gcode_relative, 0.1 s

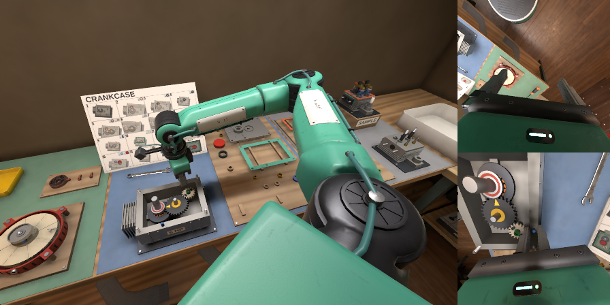R 505 -280 87, 0 0 -100, 93 -36 0, 16. L 466 315 428, 0 0 -100, 0 100 0, 110. Base. Head -49 42. Camera 110 -63 597, 49 -55 -68, -75 -66 0

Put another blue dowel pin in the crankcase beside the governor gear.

T1 G91 G1 X-0.4 Y0.0 Z5.3
